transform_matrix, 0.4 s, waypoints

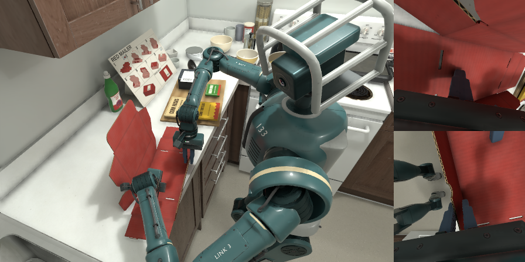R 364 -28 54, -1 18 -98, 100 5 0, 14. L 457 96 16, 12 -50 -86, 3 -86 50, 0. Base. Camera 170 554 788, 19 -70 -69, -97 -23 -3
right matrix: -0.049 0.999 -0.005 0.364 0.982 0.049 0.181 -0.028 0.181 0.004 -0.983 0.054; gripper: 0.014
left matrix: 0.992 0.033 0.121 0.457 0.089 -0.863 -0.497 0.096 0.088 0.504 -0.859 0.016; gripper: 0.000
base: 0.000 0.000 0.000

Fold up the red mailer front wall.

right matrix: -0.049 0.999 -0.006 0.365 0.982 0.049 0.181 -0.027 0.181 0.003 -0.983 0.054; gripper: 0.000
left matrix: 0.994 0.035 0.106 0.454 0.083 -0.868 -0.490 0.098 0.075 0.496 -0.865 0.007
